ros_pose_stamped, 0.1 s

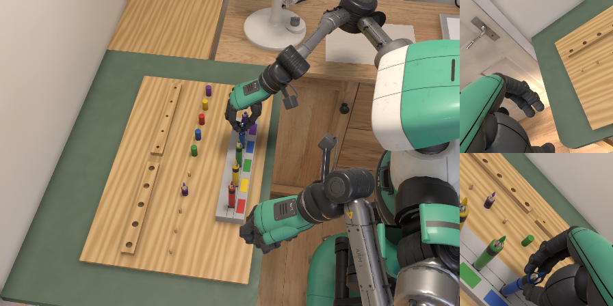R 486 -141 119, 5 2 -100, 97 25 5, 7, tips 15 34 124, 24 58 125, 6 55 125, -10 43 56, -22 42 51. L 380 248 280, 0 -1 -100, -99 -15 1, 42, tips 15 -18 124, 23 -75 125, 6 -75 125, -10 -40 66, -21 -39 59. Base. Camera 387 698 1121, 9 -59 -80, -99 -15 0
right_pose: {position: {x: 0.4862, y: -0.1407, z: 0.1190}, orientation: {x: 0.613, y: 0.790, z: 0.025, w: 0.013}}
right_gripper: {position: 0.0074}
right_thumb: {thumb_x: 0.0150, thumb_y: 0.0344, thumb_z: 0.1243}
right_index: {index_x: 0.0239, index_y: 0.0582, index_z: 0.1253}
right_middle: {middle_x: 0.0061, middle_y: 0.0553, middle_z: 0.1253}
right_ring: {ring_x: -0.0101, ring_y: 0.0430, ring_z: 0.0559}
right_little: {little_x: -0.0220, little_y: 0.0421, little_z: 0.0509}
left_pose: {position: {x: 0.3801, y: 0.2479, z: 0.2798}, orientation: {x: 0.757, y: -0.653, z: 0.002, w: 0.005}}
left_gripper: {position: 0.0418}
left_thumb: {thumb_x: 0.0151, thumb_y: -0.0181, thumb_z: 0.1243}
left_index: {index_x: 0.0234, index_y: -0.0748, index_z: 0.1255}
left_middle: {middle_x: 0.0063, middle_y: -0.0750, middle_z: 0.1252}
left_ring: {ring_x: -0.0103, ring_y: -0.0402, ring_z: 0.0663}
left_little: {little_x: -0.0213, little_y: -0.0395, little_z: 0.0591}
base: {forward: 0.0000, left: 0.0000, turn_left: 0.000}

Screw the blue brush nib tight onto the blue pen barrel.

right_pose: {position: {x: 0.4864, y: -0.1392, z: 0.1179}, orientation: {x: 0.788, y: 0.615, z: 0.018, w: 0.021}}
right_gripper: {position: 0.0000}
right_thumb: {thumb_x: 0.0149, thumb_y: 0.0458, thumb_z: 0.1207}
right_index: {index_x: 0.0227, index_y: 0.0548, index_z: 0.1239}
right_middle: {middle_x: 0.0058, middle_y: 0.0479, middle_z: 0.1220}
right_ring: {ring_x: -0.0106, ring_y: 0.0426, ring_z: 0.0555}
right_little: {little_x: -0.0216, little_y: 0.0421, little_z: 0.0508}
left_pose: {position: {x: 0.3807, y: 0.2485, z: 0.2795}, orientation: {x: 0.757, y: -0.653, z: 0.002, w: 0.005}}
left_thumb: {thumb_x: 0.0152, thumb_y: -0.0173, thumb_z: 0.1239}
left_index: {index_x: 0.0234, index_y: -0.0749, index_z: 0.1254}
left_middle: {middle_x: 0.0062, middle_y: -0.0750, middle_z: 0.1251}
left_ring: {ring_x: -0.0103, ring_y: -0.0403, ring_z: 0.0664}
left_little: {little_x: -0.0210, little_y: -0.0395, little_z: 0.0591}
base: {forward: 0.0000, left: -0.0001, turn_left: 0.000}
